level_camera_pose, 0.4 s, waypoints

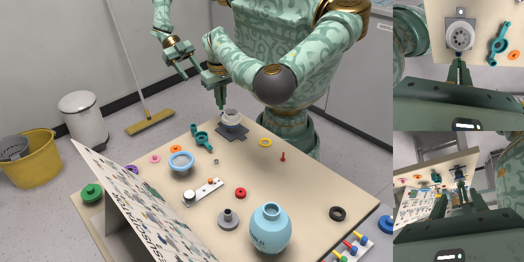R -68 567 1017, 50 54 -68, 81 -1 59, 54. L 22 614 898, 0 100 0, -90 0 -44, 6. Base. Camera 712, -6 63 77, 100 10 0
R483642504550554432581499559054 L506654475500600500410500456006 B500500500

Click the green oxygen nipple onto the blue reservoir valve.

L506654474500600501410501456005
